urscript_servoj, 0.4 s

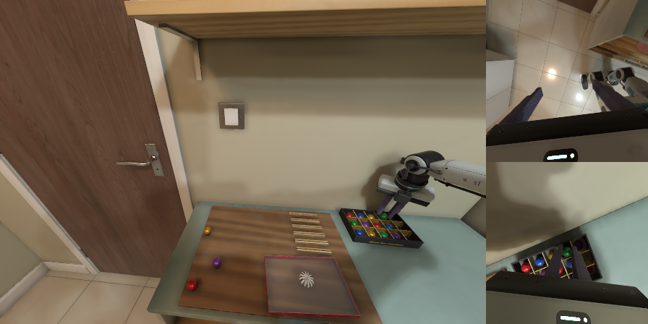R joints 76 92 -88 77 -97 69 -135, 372 -701 50, 13 -21 -97, -85 -53 0, 22. L joints 124 98 -100 131 -77 110 -143, 271 400 196, 0 0 -100, 0 -100 0, 128. Torso joints 336. Base. Head -21 30. Camera 154 -33 530, 81 -31 -50, -36 -93 0
servoj([1.3253, 1.5992, -1.5305, 1.3391, -1.6955, 1.1987, -2.3484]) # right
rq_move(212) # right
servoj([2.1658, 1.7026, -1.7496, 2.2944, -1.3455, 1.9256, -2.5009]) # left
rq_move(0) # left
set_torso([0.336])
set_base([0.000, 0.000, 0.0000])
set_head([-0.3668, 0.5226])

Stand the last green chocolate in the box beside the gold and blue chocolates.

servoj([1.3212, 1.5975, -1.5330, 1.3369, -1.6936, 1.1911, -2.3482]) # right
rq_move(196) # right
set_base([0.000, 0.000, 0.0001])
set_head([-0.3652, 0.5234])
